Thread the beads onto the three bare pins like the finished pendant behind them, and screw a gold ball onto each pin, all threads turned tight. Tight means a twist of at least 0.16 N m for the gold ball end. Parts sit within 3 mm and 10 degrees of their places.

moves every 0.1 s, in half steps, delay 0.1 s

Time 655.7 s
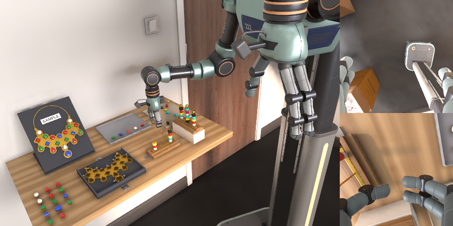C529 R474662518501600500475500597016t500483629i512515631m488516631e550602539 L542557356501600500471500596126t500575645i512426647m488426647e617509334

R519532586501590502500
R535532584500590500500
R543530578500586500500
R544526570500578500500
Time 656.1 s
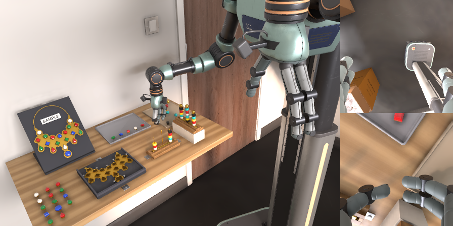C529 R479670538500600500545500589016t500483629i512516631m488516631e554596558 L542556356500600500471500596126t500575645i512426647m488426647e617510334

R539522556500568500500
R527512535500544500500
R515506516500522500500
hold
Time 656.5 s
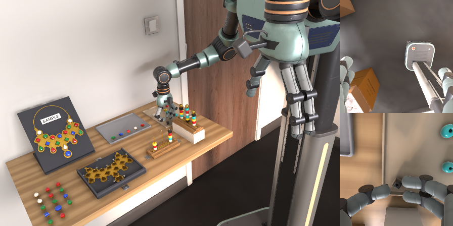C529 R485673546500600500572500569016t500483629i512516631m488516631e558593565 L542556356500600500471500596126t500575645i512426647m488426647e617509334

hold
R501498502
hold
R503500500
R503508500
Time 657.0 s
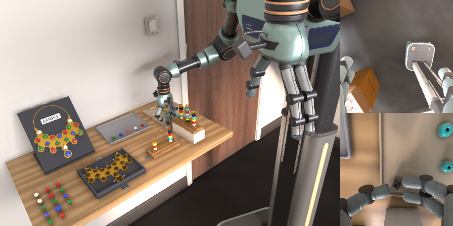C529 R485673546500600500573500568016t500483629i512516631m488516631e559593566 L542557356500600500471500596126t500575645i512426647m488426647e617509334

R502514503
R500518503
R501520502
R501516502
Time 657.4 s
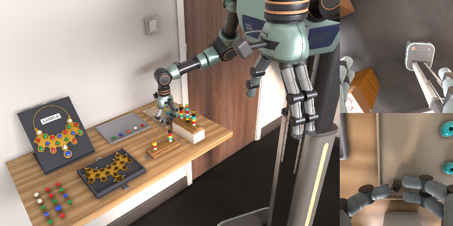C529 R485676547501600500573500568016t500483629i512516631m488516631e558594564 L542557356500600500471500596126t500575645i512426647m488426647e617509334

R501510502
hold
hold
hold
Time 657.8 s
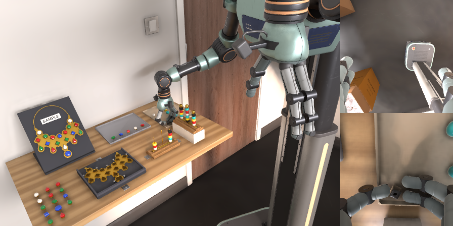C529 R485678547500600500573500568016t500483629i512516631m488516631e558594563 L542557356500600500471500596126t500575645i512426647m488426647e617509334

Rt500506500i500495500m500495500
hold
Ri500495500m500495500
Rt500499500i500495500m500499500
Ri500495500
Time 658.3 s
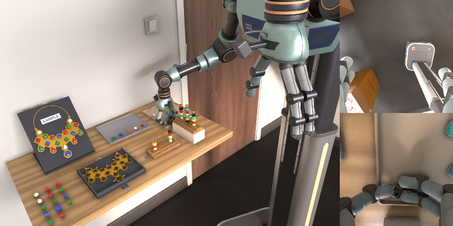C529 R485678547500600500573500568008t500487630i512511631m488513631e558594563 L542557356500600500471500596126t500575645i512426647m488426647e617509334

Ri500495500m500500499
Rt500501499i500500499m500499499
Rt500503499i500499499m500497499
R500490500501498502500
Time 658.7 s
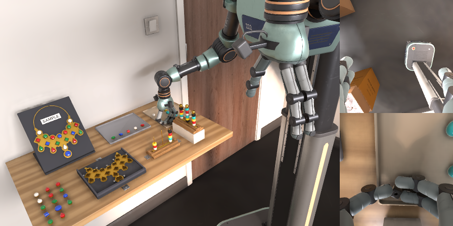C529 R485678547500600500573500568007t500486629i512507630m488513631e558594563 L542557356500600500471500596126t500575645i512426647m488426647e617509334

R502472499501492502500m500497499
R495454491500474500500t500503499
R486442473500448500500m500496499
R474444454500432500500
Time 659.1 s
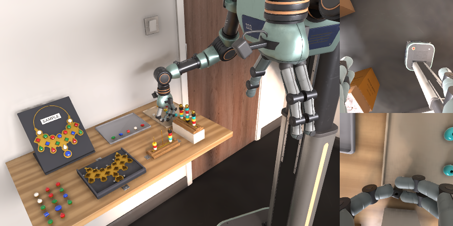C529 R484672545500600501564500577005t500487629i512506630m488513631e559593565 L542557356500600500471500596126t500575645i512426647m488426647e617509334

R467454437500426500500m500496498
R463464430499424498500
R465468426499424498500
R472466425500424500500
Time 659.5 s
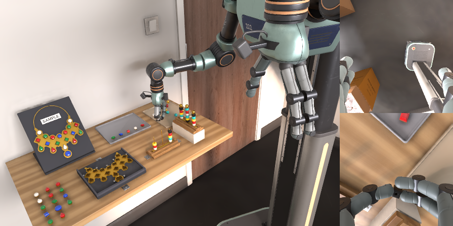C529 R477663532500600500514500599005t500488629i512506630m488512631e554597556 L542557356500600500471500596126t500575645i512426647m488426647e617509334

R481464426500424500500
R494460426498422501500
R509460427498424501500
R521466426500424500500
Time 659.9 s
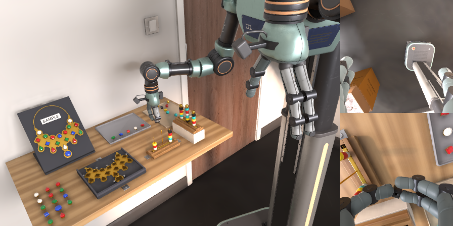C529 R474655516500600500460500592005t500488629i512506630m488512631e549601542 L542557356500600500471500596126t500575645i512426647m488426647e617509334

R524480423500424500500
R524494426500430500500
R522504434500438500500
R519506452500452500500
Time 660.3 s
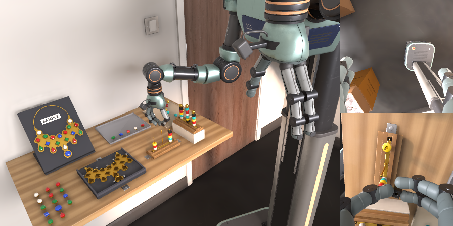C529 R478652500500600500420500559005t500488629i512506630m488512631e553604525 L542557355500600500471500596126t500575645i512426647m488426647e617509334

R512506476500472500500
R505502494
R501500502
R501500502
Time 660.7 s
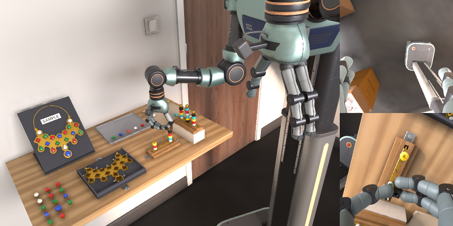C529 R480653495500600500410500544005t500488629i512506630m488512631e556604517 L542557355500600500471500596126t500575645i512426647m488426647e617509334

hold
hold
R501502502
R501506502
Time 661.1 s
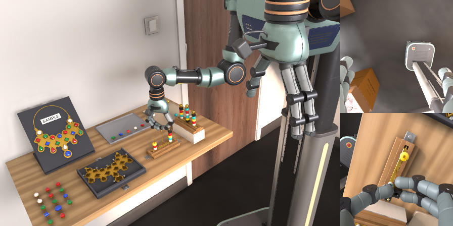C529 R480653494500600500410500544005t500488629i512506630m488512631e556604517 L542557355500600500471500596126t500575645i512426647m488426647e617509334

R501510502
R501514504
R501522504
R501532502
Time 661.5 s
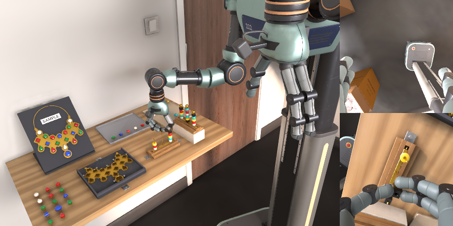C529 R480656494500600500410500544005t500488629i512506630m488512631e556604517 L542557355500600500471500596126t500575645i512426647m488426647e617509334

R501544502500498500500
R501554502
R502556503
R502552503
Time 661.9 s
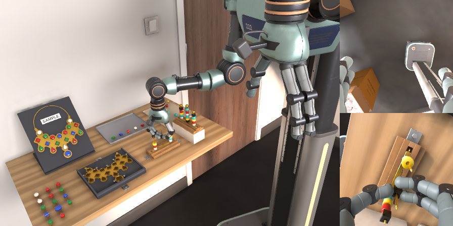C529 R480666494500600500410500544005t500488629i512506630m488512631e556604518 L542557355500600500471500596126t500575645i512426647m488426647e617509334

R501540504
R500526503
R501512502
hold
